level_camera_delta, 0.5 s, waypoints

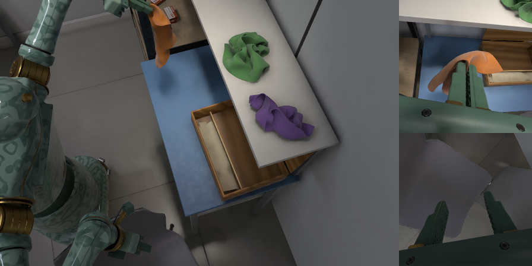R -177 1005 73, 36 93 -9, 91 -37 -20, 50. L -149 717 695, 76 64 8, 11 0 -99, 3. Base. Camera 1144, 0 92 40, 100 0 0

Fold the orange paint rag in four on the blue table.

R500500500 L506500487500502500498 B500503507
